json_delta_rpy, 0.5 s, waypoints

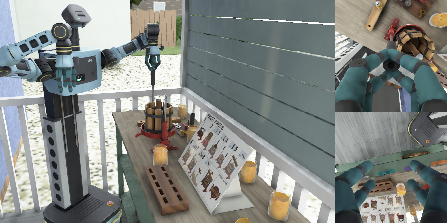R 388 -332 435, 0 0 -100, -62 79 0, 57, tips 19 -37 131, 19 37 132, -19 36 131, -19 -36 131. L 385 284 414, 0 0 -100, 99 -16 0, 0, tips 20 1 129, 19 -7 132, -19 -1 129, -19 5 130. Base. Camera 1337 -1075 742, -49 80 -34, 85 53 2

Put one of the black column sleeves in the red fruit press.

{"right": {"thumb": {"thumb_x": 0.0, "thumb_y": 0.2, "thumb_z": 0.0}, "index": {"index_x": 0.0, "index_y": 0.2, "index_z": 0.0}, "middle": {"middle_x": 0.0, "middle_y": 0.3, "middle_z": 0.0}, "ring": {"ring_x": 0.0, "ring_y": -0.5, "ring_z": -0.1}}, "left": {"position": {"x": 1.4, "y": -1.4, "z": -18.7}, "thumb": {"thumb_x": -0.7, "thumb_y": -9.7, "thumb_z": -5.0}, "index": {"index_x": 0.0, "index_y": 20.8, "index_z": -11.7}, "middle": {"middle_x": 0.0, "middle_y": 13.7, "middle_z": -8.0}, "ring": {"ring_x": 0.0, "ring_y": -16.3, "ring_z": -8.4}}}
